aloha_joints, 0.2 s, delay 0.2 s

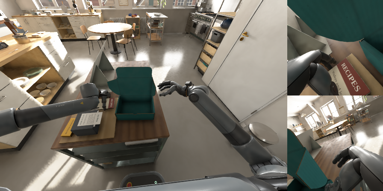R joints 4 49 -11 121 71 -41 53, 568 -158 987, 6 88 -47, 100 -8 -1, 56, tips 16 10 124, 27 83 125, 6 84 124, -16 83 121. L joints 56 72 -78 113 40 -53 74, 599 220 880, -4 0 -100, -100 -2 4, 96, tips 17 23 117, 29 -103 125, 6 -93 125, -17 -92 121. Torso joints 658. Base. Camera 130 -7 1413, 69 -6 -72, -9 -100 0
[0.977, 1.252, -1.358, 1.966, 0.695, -0.931, 1.297, 1.00, 0.017, 0.023, 0.117, 0.029, -0.103, 0.125, 0.006, -0.093, 0.125, -0.017, -0.092, 0.121, 0.078, 0.850, -0.184, 2.103, 1.232, -0.716, 0.920, 0.59, 0.016, 0.010, 0.124, 0.027, 0.083, 0.125, 0.006, 0.084, 0.124, -0.016, 0.083, 0.121, 0.658, 0.000, 0.000, 0.000]

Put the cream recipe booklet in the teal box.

[0.977, 1.252, -1.358, 1.966, 0.695, -0.932, 1.297, 0.80, 0.017, 0.010, 0.122, 0.028, -0.091, 0.126, 0.006, -0.088, 0.125, -0.017, -0.091, 0.121, 0.078, 0.850, -0.184, 2.103, 1.232, -0.716, 0.920, 0.58, 0.016, 0.010, 0.123, 0.026, 0.083, 0.125, 0.006, 0.084, 0.124, -0.016, 0.083, 0.121, 0.658, 0.000, 0.000, 0.000]
